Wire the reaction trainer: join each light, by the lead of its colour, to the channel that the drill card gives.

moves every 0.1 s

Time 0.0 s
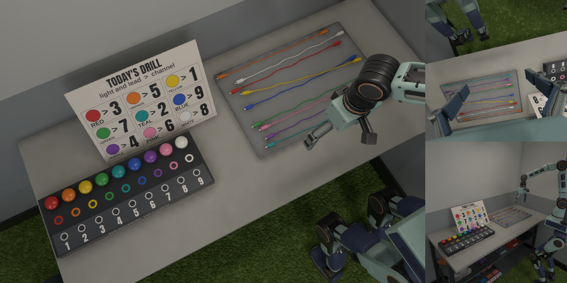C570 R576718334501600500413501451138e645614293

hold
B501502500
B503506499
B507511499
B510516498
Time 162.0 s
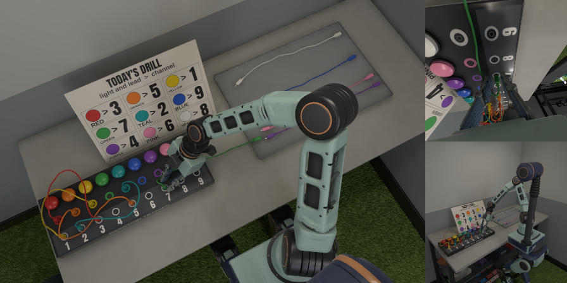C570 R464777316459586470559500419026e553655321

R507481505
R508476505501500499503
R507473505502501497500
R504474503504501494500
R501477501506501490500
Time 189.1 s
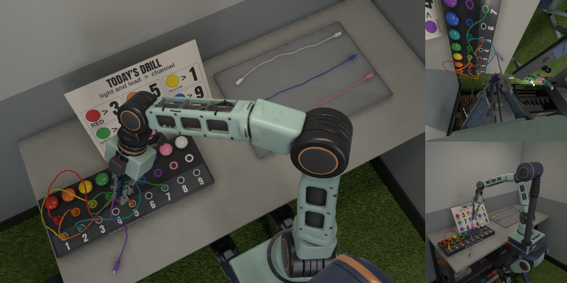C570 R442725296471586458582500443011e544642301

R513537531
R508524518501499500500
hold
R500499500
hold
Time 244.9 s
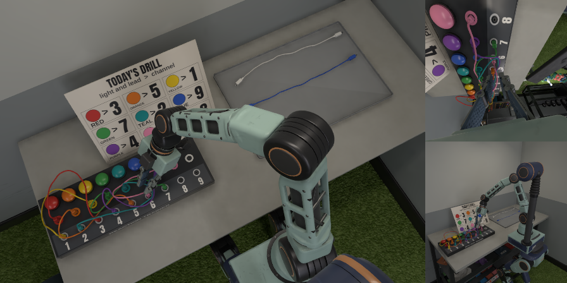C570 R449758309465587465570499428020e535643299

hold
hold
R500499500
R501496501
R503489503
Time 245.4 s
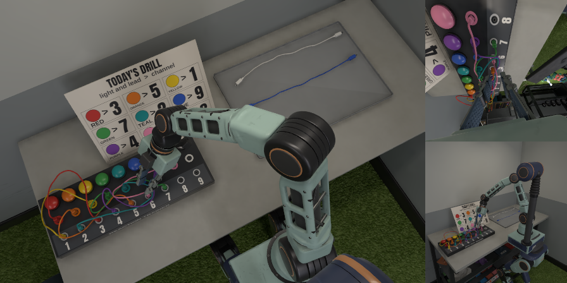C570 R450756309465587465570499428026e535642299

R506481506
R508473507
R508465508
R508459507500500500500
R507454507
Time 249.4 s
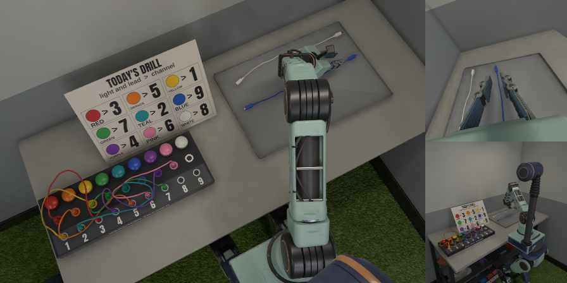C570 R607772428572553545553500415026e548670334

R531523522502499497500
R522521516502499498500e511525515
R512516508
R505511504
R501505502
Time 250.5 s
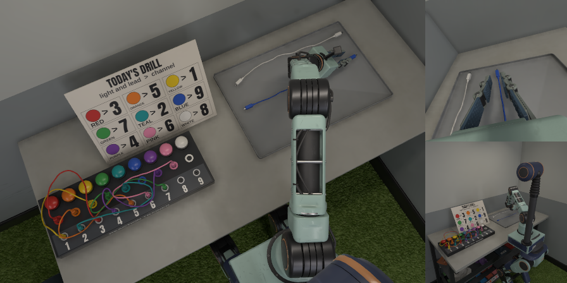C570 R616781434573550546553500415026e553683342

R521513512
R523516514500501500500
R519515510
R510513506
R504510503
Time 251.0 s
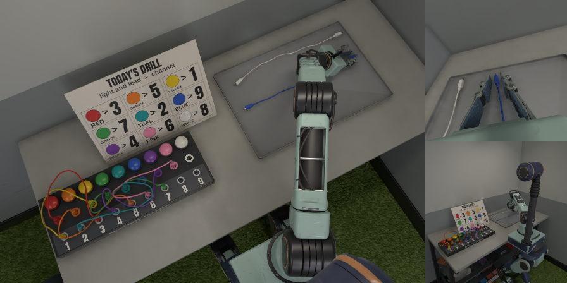C570 R626789440574550545552500414026e558694346

R501507501
R500503501
R500503500
hold
hold
R500503500500500501474
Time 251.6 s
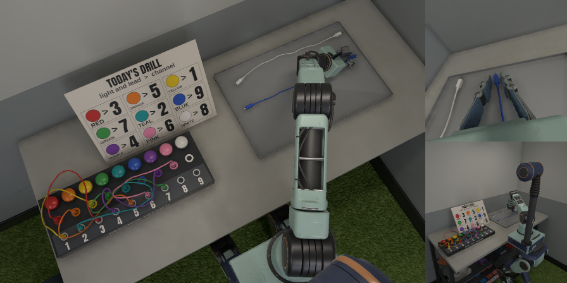C570 R626790440574549545552500414026e558696347

hold
hold
hold
hold
hold
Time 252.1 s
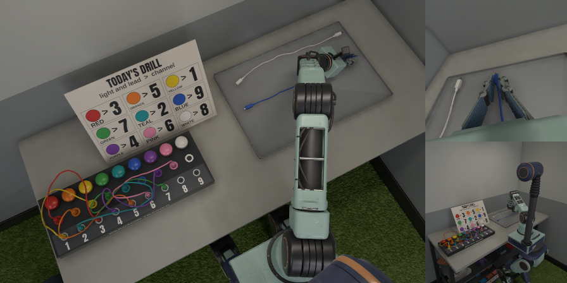C570 R627790440574550545551500414011e559696347

hold
hold
R498499502
R497494501
R493486496499499502500
R488480490497499504500
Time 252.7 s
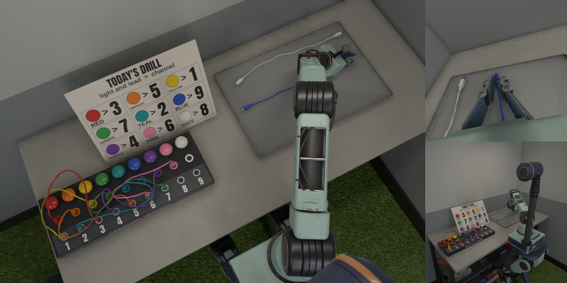C570 R624786439573552545553500415011e558692345

R479477482495499507500
R471476475494499509500
R466476471493498511500
R463478469492498512500
R461478468491498513500e513460468
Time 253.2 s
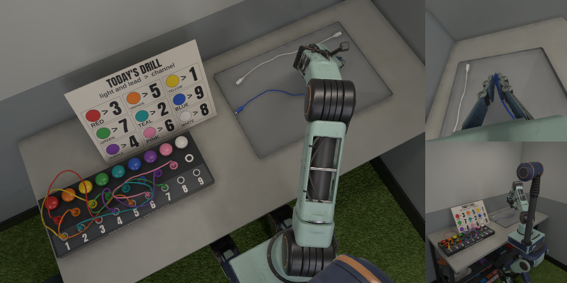C570 R607773424560569541556500417011e559668333

R461478467491498513500e515464467
R461478466491498513500
R461479467491498513500
R460479467490498513500
R460478467490498513500
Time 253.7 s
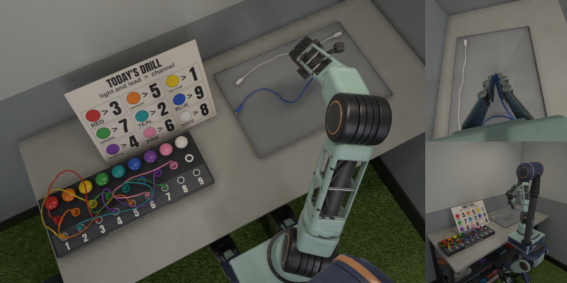C570 R586762405540587530559500420011e564651315

R460478467490498513500
R461478467490498513500
R461479467490496512500
R460480466490494512500
R459482465489493512500
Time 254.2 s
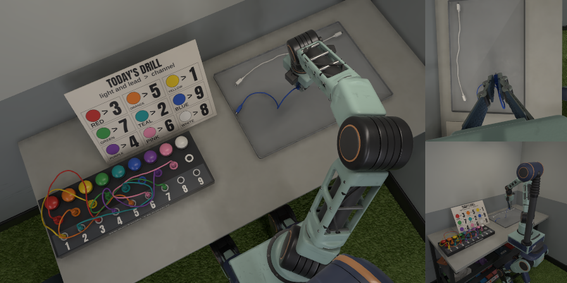C570 R565750387518597516565500424011e566642300

R458482466489491512500
R458483466489489511500
R459484465488488511500
R458484465488488511500
R458483466488488510500
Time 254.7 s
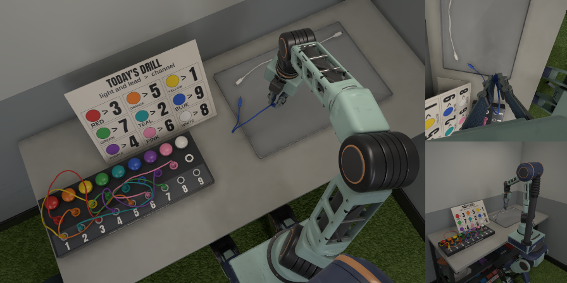C570 R543741367498600498580500440011e564637290

R458483465487488509500
R458483465486488509500
R458483465486488509500e502502505
R458483465486488508500
R458483465485488507500
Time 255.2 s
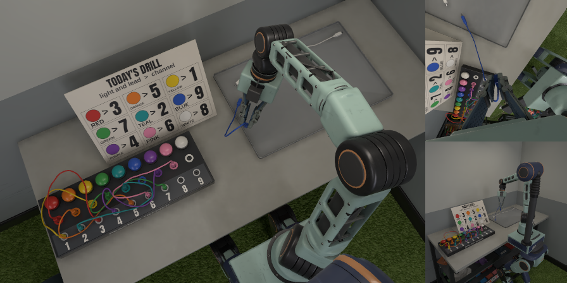C570 R521731348488595472591500459011e562637290

R458483466486488506500
R457485468487489506500
R455489472489490505500
R451495479492490503500
R449500484495491501500
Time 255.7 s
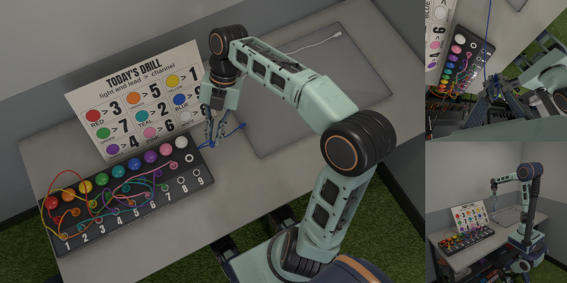C570 R496726333490587452598499478011e559641300

R447503487498492501500
R446504489500493501500
R447506491500493501500
R448508492500493501500
R450514495500493501500
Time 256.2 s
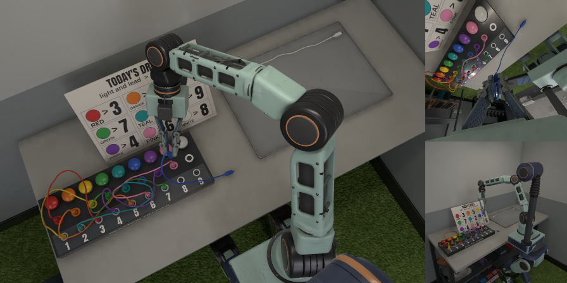C570 R467729327498586450600499494011e544650314

R454521497501494501500
R458530500501494502500
R461535502500494502500
R465539504500495501500
R469542504501495501500
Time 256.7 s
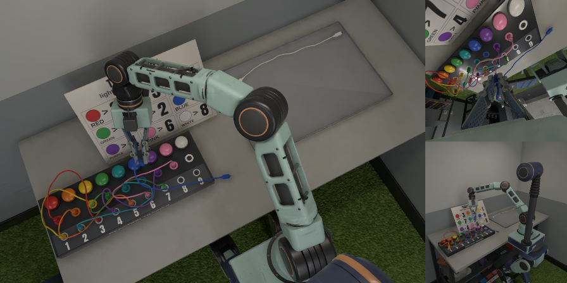C570 R445747326504586449600499506011e523667325

R477543504
R485543503501498501500
R493539503
R498534502
R501524501
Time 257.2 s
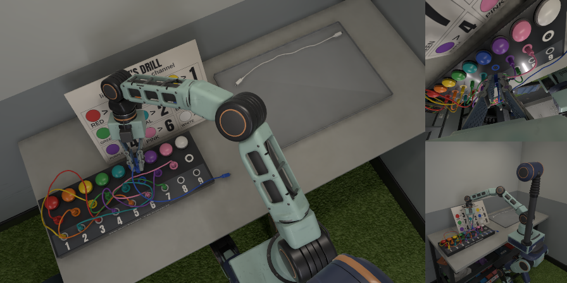C570 R440768327505586450600500509011e514680330

R501515500
R500506501
hold
R500500500
hold
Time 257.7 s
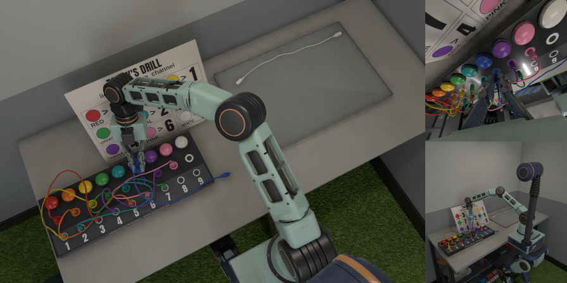C570 R440771327504587450600500509011e514682330

hold
hold
R500505500
R500510498
R500513495
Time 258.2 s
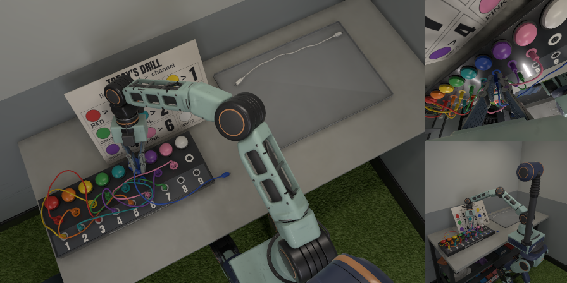C570 R440774326505587450600500509011e514682331

R500513492
R501508491
R501503492
R500502495
R499505498
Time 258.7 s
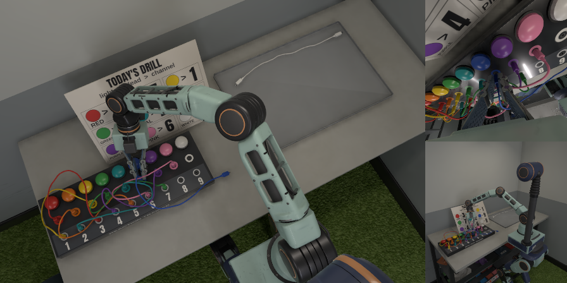C570 R440777322505587450600500509011e514682331

R499508500
R499511500
R499514500
R499516500
R499513500
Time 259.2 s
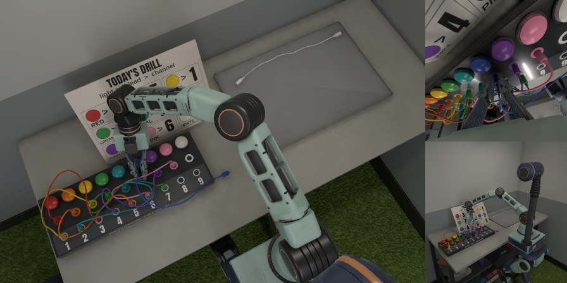C570 R440779323505586449600500509011e513684331

hold
hold
hold
hold
hold
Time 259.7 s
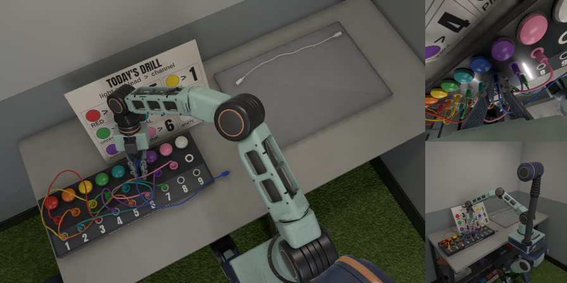C570 R440779323505586449600500509011e513684331

R499507500
R499502500
R499501500
hold
hold
R499501500500500500515
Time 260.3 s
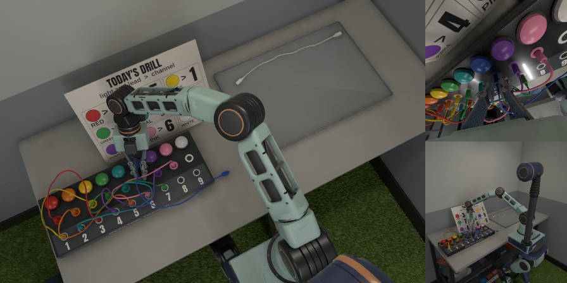C570 R440779322505586450600500509011e513683331

hold
hold
hold
hold
hold
R500497501
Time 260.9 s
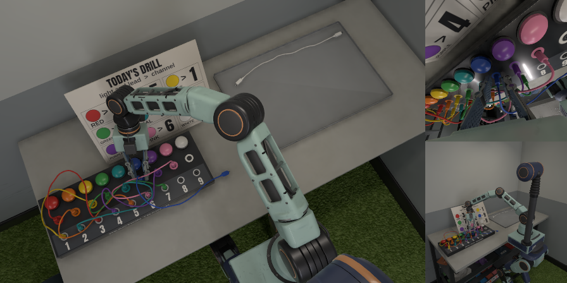C570 R440779322505586450600500509026e513684331

R500494503
R500488506
R500480509
R500471510502501500504
R500463509504503500500
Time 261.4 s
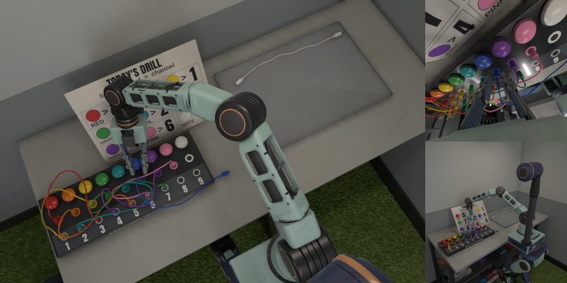C570 R440770326504587451600500508028e515680330

R501456506506505500500
R502451502508507500500
R501448499510509500500
R501447498511510499500
R503449499511510498500
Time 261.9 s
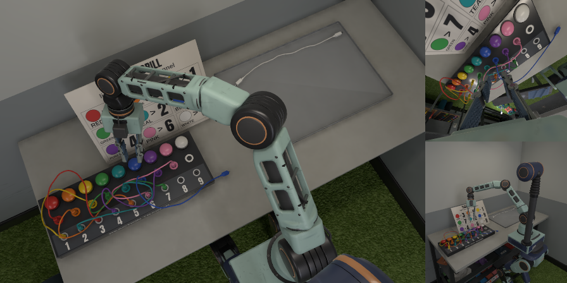C570 R440743328498594466600500493030e522660318

R506453499511510498500
R514462503511511498500
R525474508512512497500
R536487513512513496500
R545498517511514496500
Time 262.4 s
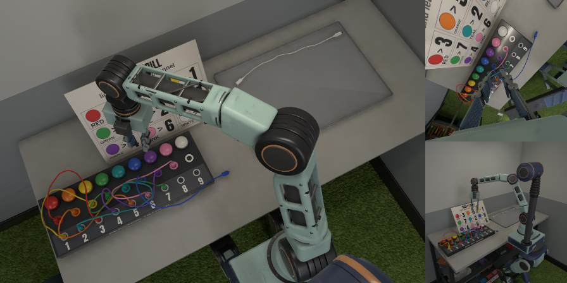C570 R451725331497599489596500472030e532644301

R550504518511515495500
R550508516511515494500
R545514509510514494500
R541522501510515493500
R536529491509515493500
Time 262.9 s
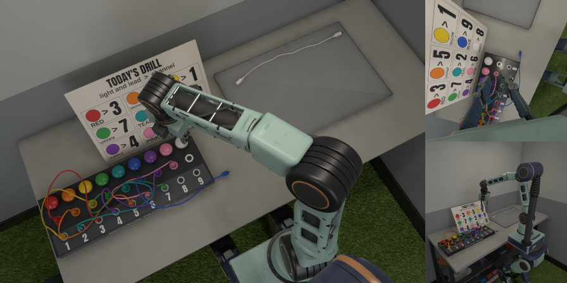C570 R477732338506599510584500445030e542635284

R532535483509514492500
R531539480509515491500
R529540479508515492500
R529540479507514492500
R528541480506514492500
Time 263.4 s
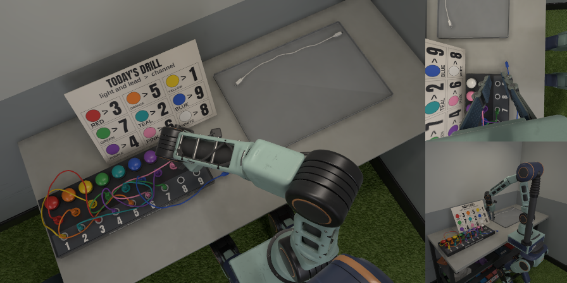C570 R494753327525594522566500424030e540635280

R523540484504512493500
R517536490503508495500
R511528494502505497500
R505520497
R502511500
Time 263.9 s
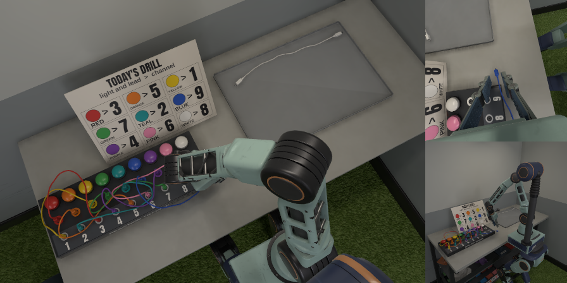C570 R503770323536590523555500416030e532639289

R501504500
hold
hold
R502507502e500503508
R506515505500499500500
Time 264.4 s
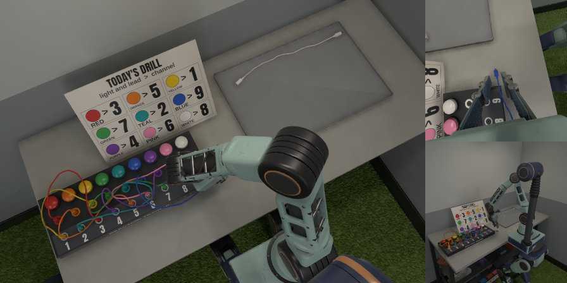C570 R504773323535591523555500416030e531640291

R509524508499498500500
R510527508
R508524506500499501500
R505518503
R502511501
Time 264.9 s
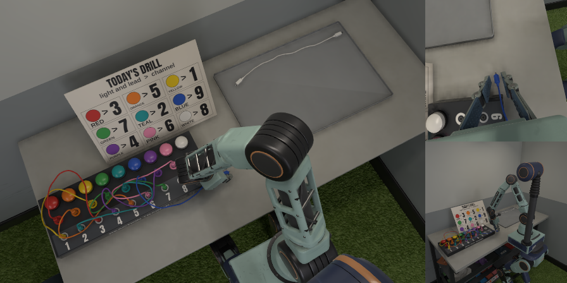C570 R508785326534591523556500417030e527645300

R501507501
R500503500
hold
R500500500
R500500500500500500470
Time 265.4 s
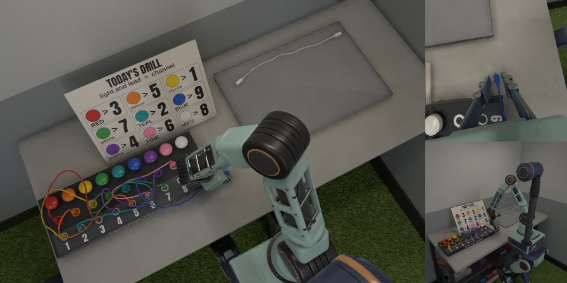C570 R508787327534591524557500418030e526646301

hold
hold
hold
hold
hold
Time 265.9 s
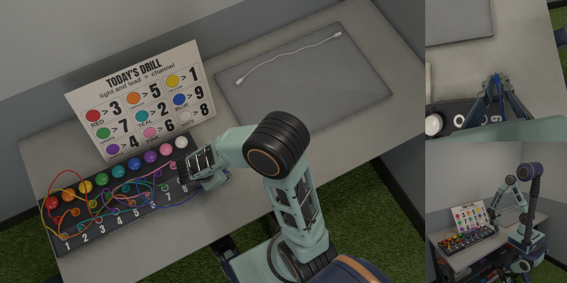C570 R508787326534591523556500417015e526646301

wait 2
R500497500
R500492500
R499486500499499501500
R498482501498498502500
R496480501497496505500
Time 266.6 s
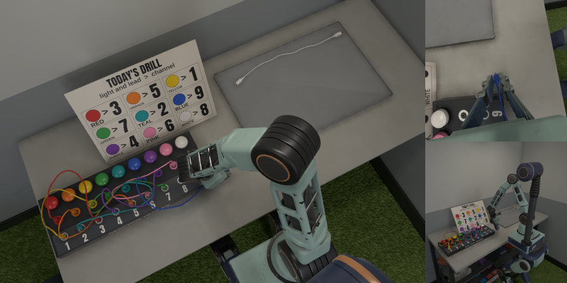C570 R507781327532592523558500418015e530643297

R493480502495493507500
R490482501492491509500
R488485502491490510500
R489486503491490511500
R489486502490490511500
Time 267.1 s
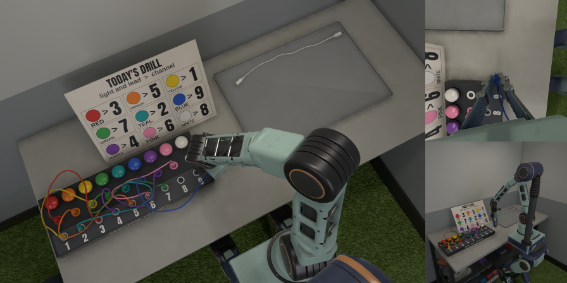C570 R502772327513598513570500429015e543637288

R488486503489489510500
R488486503489489509500
R488489502489489509500
R488492502488489509500
R489497502487489509500
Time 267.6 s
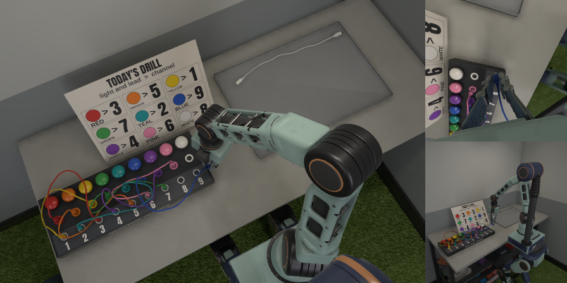C570 R495765328495600492583499445015e551638293

R489500502487489509500
R489503502488489508500
R488504502487489507500
R489505502487490506500
R490506502488491505500
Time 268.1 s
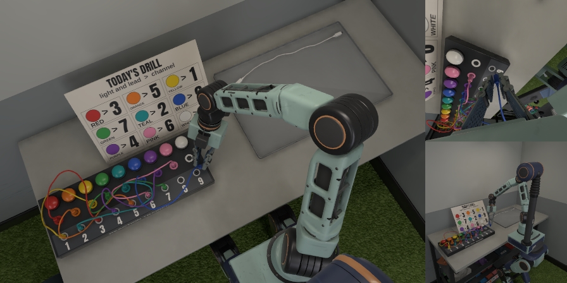C570 R489766329486593465593500463015e557649313

R491508501490492504500
R494509501493494503500
R496509500496497502500
R498507500498499501500
hold
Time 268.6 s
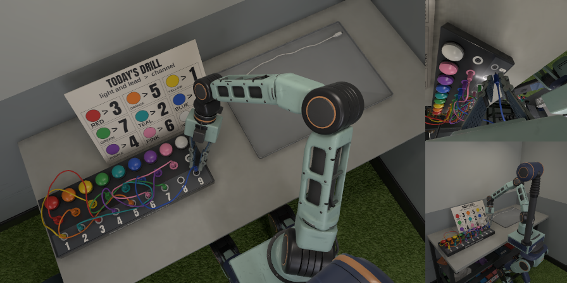C570 R486771329486587452596500472015e557659325

hold
hold
R500506499
R500512499
R499514500
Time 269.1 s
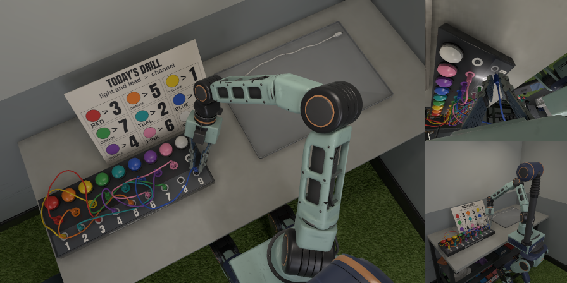C570 R486773329486587452596500472015e556660326

R499515500
R500514500
R500513501
R500513501
R500512501
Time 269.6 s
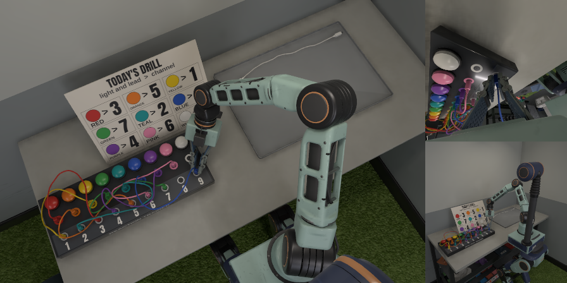C570 R486779329486586451596500473011e555663329

R500508501
R500508501501500499500
hold
hold
R500504501
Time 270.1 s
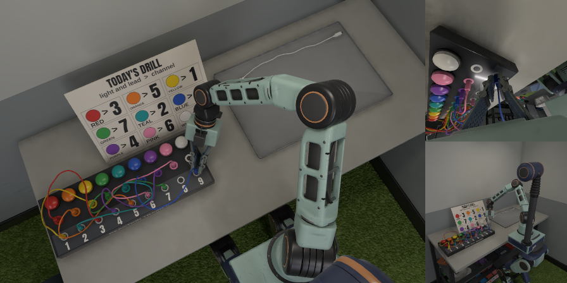C570 R486779329486586451596500473011e555664329

R500501501
hold
R500500501
hold
hold
R500500501500500500515
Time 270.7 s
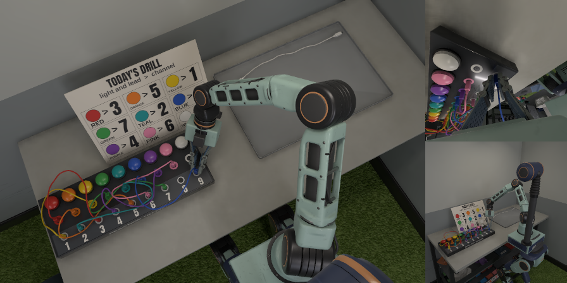C570 R486779329487586452596500473011e555663329

hold
hold
hold
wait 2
R500499501
R501495502
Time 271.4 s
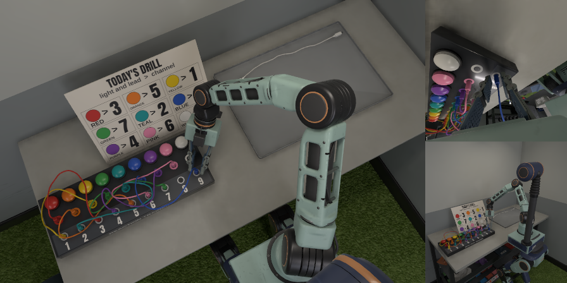C570 R486779329487587452596500473026e555663329

R502489504
R502481507
R503473509
R504466508
R504460505
